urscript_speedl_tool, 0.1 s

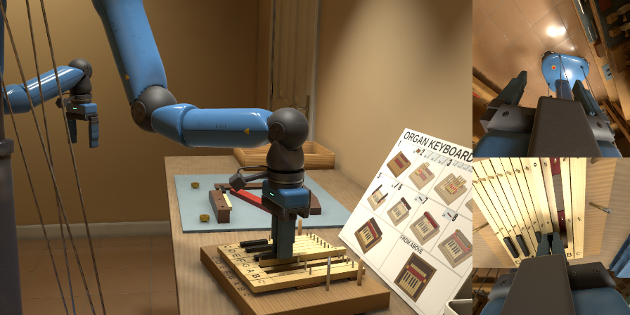R 92 368 900, 0 100 0, 37 0 -93, 10. L -481 315 1632, 0 100 0, 82 0 -58, 94. Base. Camera 1300, 0 21 98, 100 -2 0

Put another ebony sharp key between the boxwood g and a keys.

speedl(in_tool([0.001, 0.001, 0.026, 0.00, 0.00, 0.00]), a=5) # right
rq_move(255) # right
speedl(in_tool([0.000, 0.000, 0.000, 0.00, 0.00, 0.00]), a=5) # left
rq_move(0) # left
set_base([0.000, 0.000, 0.00])
